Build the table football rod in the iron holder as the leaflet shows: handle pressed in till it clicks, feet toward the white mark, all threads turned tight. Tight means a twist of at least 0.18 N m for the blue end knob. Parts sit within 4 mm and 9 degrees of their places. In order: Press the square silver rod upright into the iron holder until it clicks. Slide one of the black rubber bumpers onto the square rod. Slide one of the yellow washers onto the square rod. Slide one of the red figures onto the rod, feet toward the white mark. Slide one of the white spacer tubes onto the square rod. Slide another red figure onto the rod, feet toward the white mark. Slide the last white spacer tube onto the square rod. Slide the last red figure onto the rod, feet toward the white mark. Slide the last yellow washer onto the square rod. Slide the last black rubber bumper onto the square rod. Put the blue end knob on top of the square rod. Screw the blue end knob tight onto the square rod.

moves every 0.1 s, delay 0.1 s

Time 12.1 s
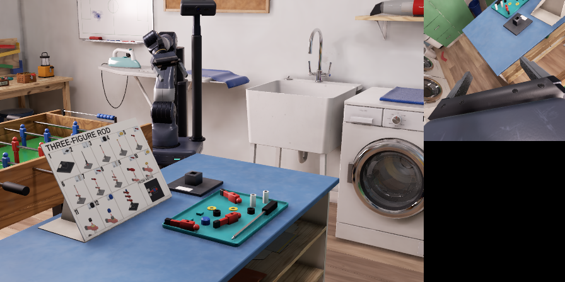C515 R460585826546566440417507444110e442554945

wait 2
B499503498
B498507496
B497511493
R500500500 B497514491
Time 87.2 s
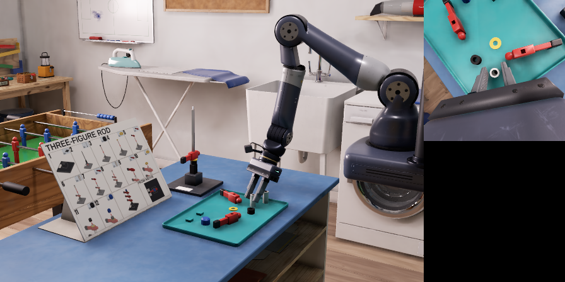C515 R533659659460587471442501582032e563524674

hold
R500499500500500500479
hold
hold
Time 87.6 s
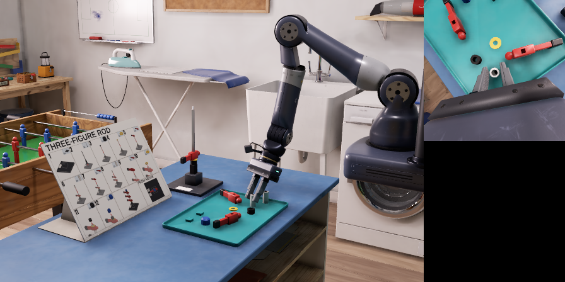C515 R533659659460587471442501582023e563524674

hold
hold
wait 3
R501491501
R501481501
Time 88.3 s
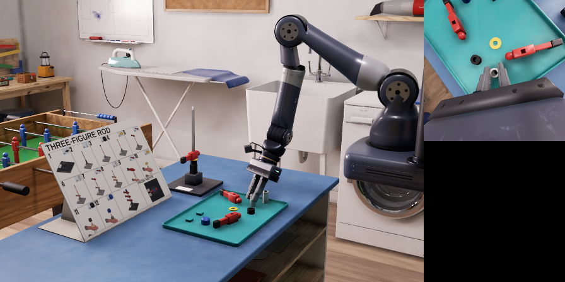C515 R533659659460587470442501582017e563524674

R499470502499501501500
R496463505498502502500
R491458511496503503500
R486456516495504504500
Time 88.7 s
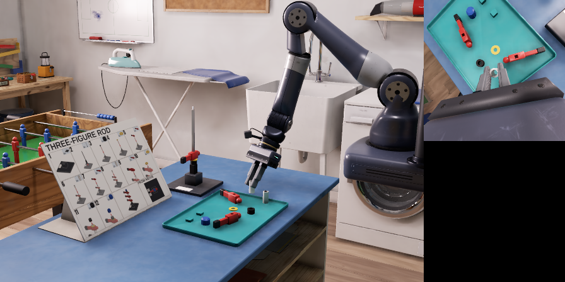C515 R531645661457585470444501583018e569514673

R481457519494504505500
R478457522493504505500
R477457525494503505500
R477457526495502504500
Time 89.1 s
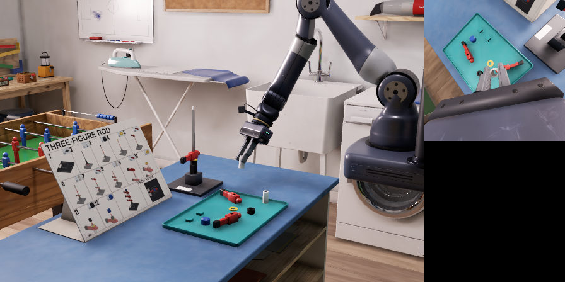C515 R522627670450579465449506586018e579503676

R477458526496502503500
R476460528
R474462530499501500500
R473464531500501498500
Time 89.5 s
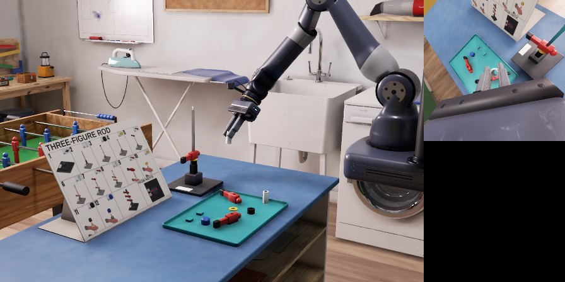C515 R512609682447576463450508586018e587497677

R473467532502501497500
R473469533504502497500
R474472532505503496500
R475474531506504496500
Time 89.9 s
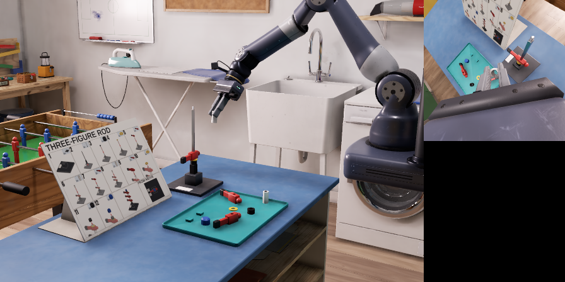C515 R500595696450580466453507588017e587498679

R479479527506504496500
R482483523505504497500
R486487518504503498500
R490490513503503498500
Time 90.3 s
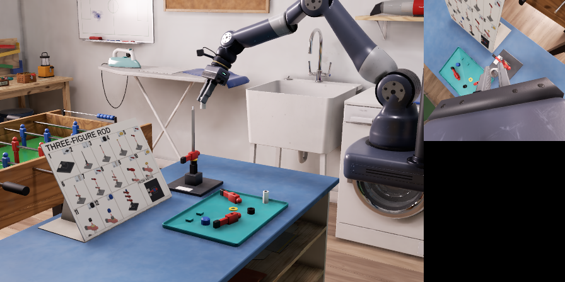C515 R490587708454585476458503591017e584502681

R494493509503502499500
R497495506502501500500
hold
hold
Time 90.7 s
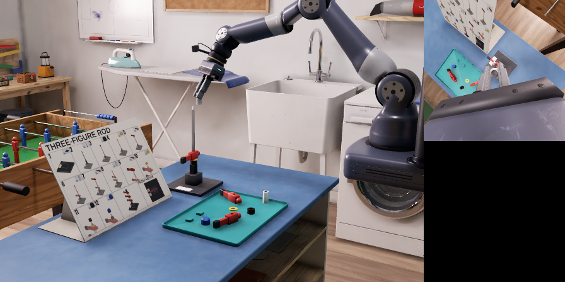C515 R487585711454587480460500592017e582504682

hold
R501499500
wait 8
R496499496
R490500493500500499500
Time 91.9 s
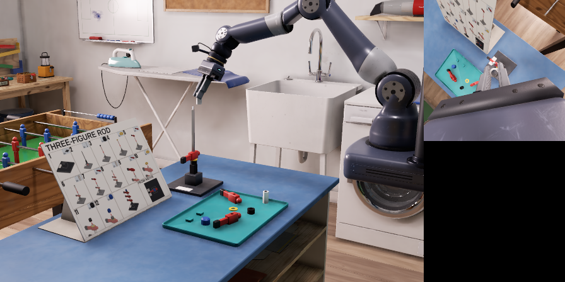C515 R487585711454587480460500592017e582504682

R488502492
R490503493
R495504495
R500506498
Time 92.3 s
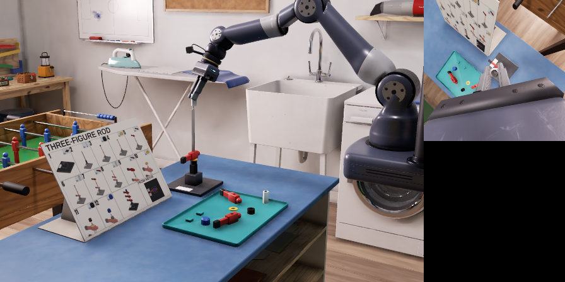C515 R482586709455587480460501592017e578507681

R501507500
R501507500
R501506500
R502504500
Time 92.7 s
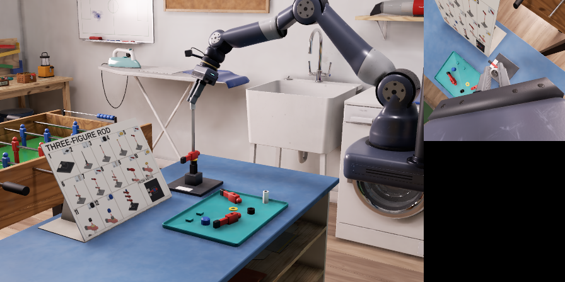C515 R482589708455587480460501592017e578508681

R502502500
R501500500
hold
hold
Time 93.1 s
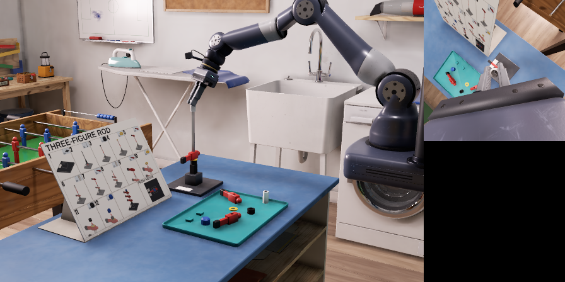C515 R482590708455587480460501592017e577508681

R501500500
R501507500
R501517500
R501525500
R502529500
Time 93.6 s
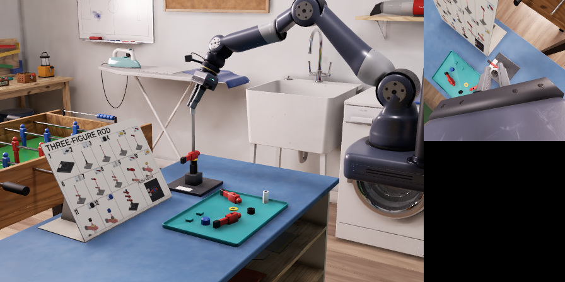C515 R482594708455587480460501592017e576510682

R502530500
R501530500
R501530500
R501531500
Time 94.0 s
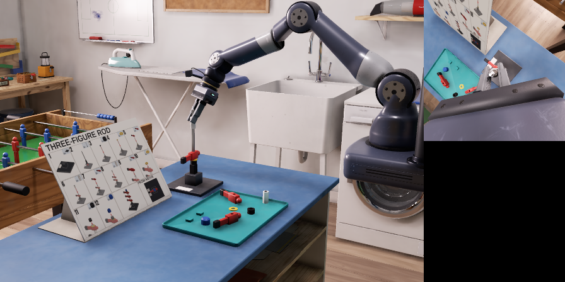C515 R482607708455587480460501592017e573515684

R501531500
R501528500
R501522500
R502517500
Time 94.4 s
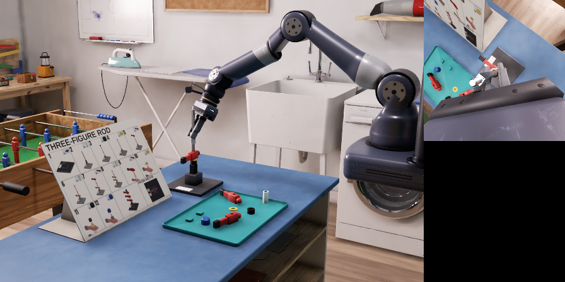C515 R482621708455587480460501592017e569522686

R501511500
R501507500
hold
hold
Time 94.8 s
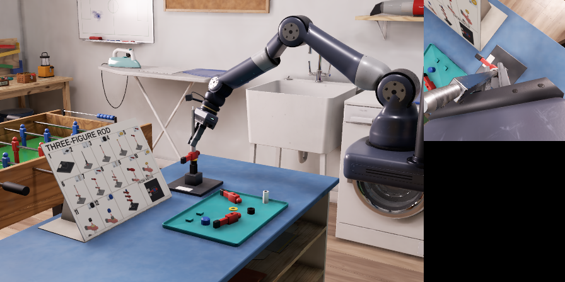C515 R482627708455587480460501592017e568525687

R501500500500500500515
hold
R501499500
hold
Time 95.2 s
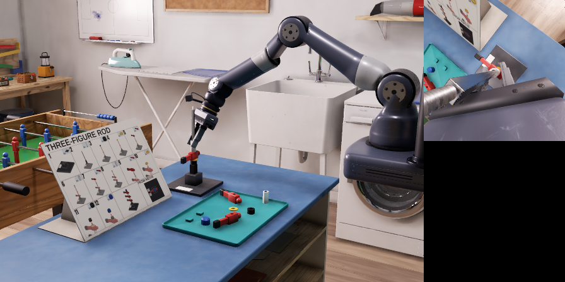C515 R482627708455587480460501592032e568525687

hold
hold
R509495503
R518491507
R526487511500500500500
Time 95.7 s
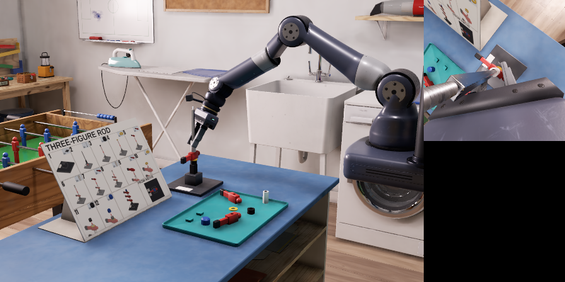C515 R483627708455587480460501592032e568524687

R531486512501498499500
R532488510506491498500
R530493505512483498500
R523499499515477497500
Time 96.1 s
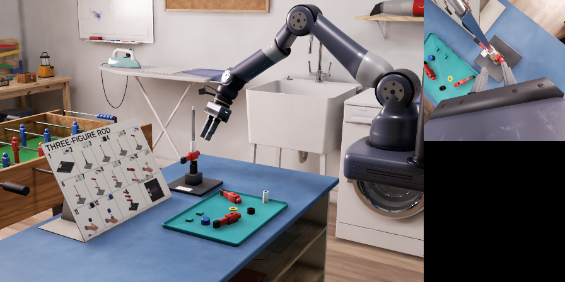C515 R496621713457588481455498589032e575516688

R517503494517473496500
R511506491517471496500
R508507490517471496500
R507508490516471495500
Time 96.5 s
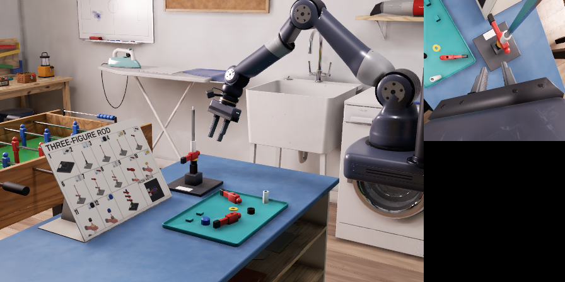C515 R503622711468594488424482563032e576511685

R506507490515471495500
R506508490515471495500
R506508489515470494500
R506507490514470494500
